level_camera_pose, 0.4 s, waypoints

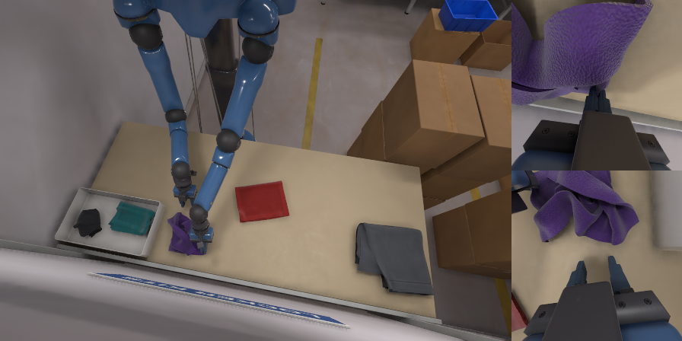R -320 1134 337, -4 93 -38, -99 0 11, 42. L -233 1164 134, -2 85 -53, 100 0 -4, 5. Base. Camera 1186, 0 91 42, 100 0 0
R420783334496593462401500511042 L442791284498585447600500496005 B500500500

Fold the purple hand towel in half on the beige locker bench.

R420784334496593463401500511041 L448787284497585448600500496003
